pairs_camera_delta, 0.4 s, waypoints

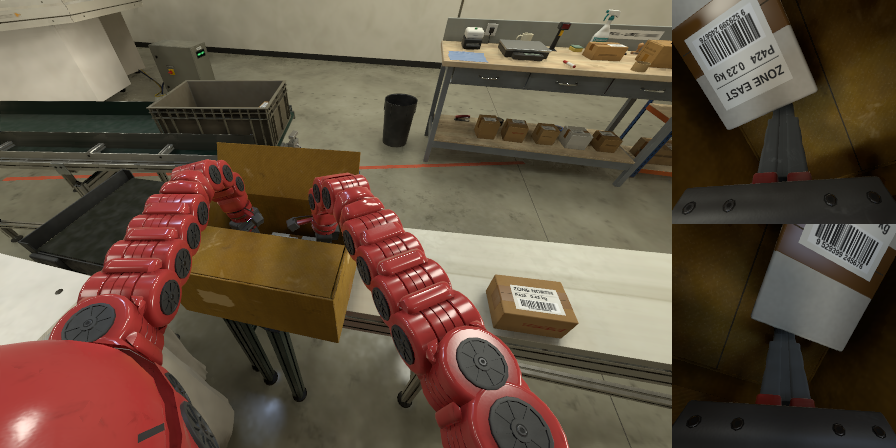R -48 97 805, -12 67 73, -9 -74 66, 0. L -224 76 842, 24 73 64, -55 65 -53, 0. Camera 688, 0 -71 -71

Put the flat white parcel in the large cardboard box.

R: position x=-8 y=+12 z=+13 rotation rx=+0.5 ry=-1.2 rz=+0.5 | L: position x=+8 y=+14 z=+12 rotation rx=-0.2 ry=+1.2 rz=-0.6
